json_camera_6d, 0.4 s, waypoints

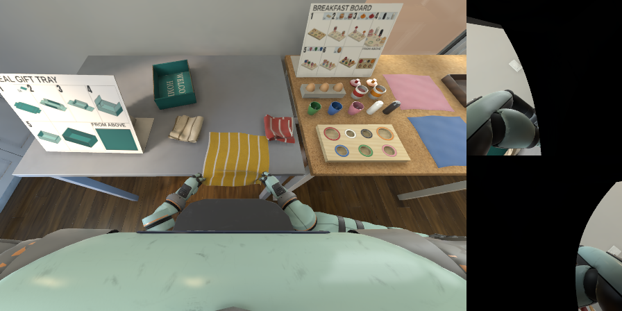R 113 92 607, -27 -10 96, -37 -91 -20, 0, tips 12 36 105, 18 41 105, 3 41 105. L -122 96 602, 26 -10 96, -38 90 20, 0, tips 13 -35 106, 19 -45 106, 4 -39 104. Base. Head 0 60. Camera 1403, 0 -43 -90
{"right": {"position": [0.113, 0.092, 0.607], "rotation": [-0.887, 0.412, -0.207, -0.375, -0.906, -0.196], "gripper": 0.000, "thumb": [0.012, 0.036, 0.105], "index": [0.018, 0.041, 0.105], "middle": [0.003, 0.041, 0.105]}, "left": {"position": [-0.122, 0.096, 0.602], "rotation": [0.886, 0.417, -0.201, -0.380, 0.903, 0.198], "gripper": 0.000, "thumb": [0.013, -0.035, 0.106], "index": [0.019, -0.045, 0.106], "middle": [0.004, -0.039, 0.104]}, "base": [0.000, 0.000, 0.000], "head": [0.000, 1.052]}

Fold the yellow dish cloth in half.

{"right": {"position": [0.117, 0.089, 0.598], "rotation": [-0.914, 0.366, -0.175, -0.352, -0.930, -0.103], "gripper": 0.000, "thumb": [0.017, 0.070, 0.085], "index": [0.015, 0.019, 0.092], "middle": [0.005, 0.029, 0.098]}, "left": {"position": [-0.126, 0.101, 0.591], "rotation": [0.915, 0.366, -0.172, -0.354, 0.930, 0.098], "gripper": 0.000, "thumb": [0.018, -0.073, 0.085], "index": [0.014, -0.018, 0.091], "middle": [0.004, -0.029, 0.098]}, "base": [0.000, 0.000, 0.000], "head": [0.000, 1.052]}
